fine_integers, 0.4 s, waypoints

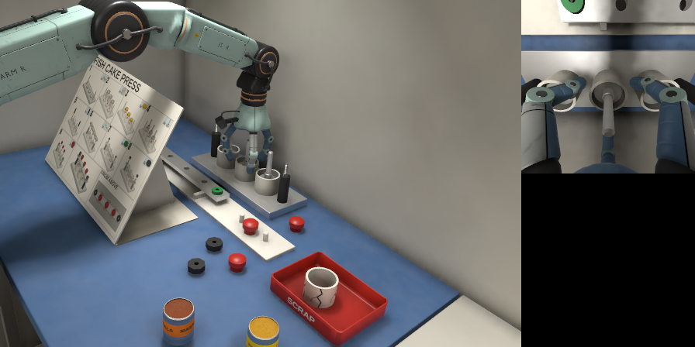R 672 5 67, -1 0 -100, 50 86 0, 71, tips 0 -44 146, 38 21 146, -37 21 146. Base. Camera -19 -799 595, 60 65 -47, 76 -64 9
67228,490,6708,-8153,-30218,-4,7062,0,-4376,14628,3793,2150,14619,-3694,2116,14605,0,0,0

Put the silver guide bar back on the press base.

64939,4851,9245,-13449,-28271,112,7469,0,-4510,14627,3876,2275,14621,-3887,2228,14601,-5,-8,1
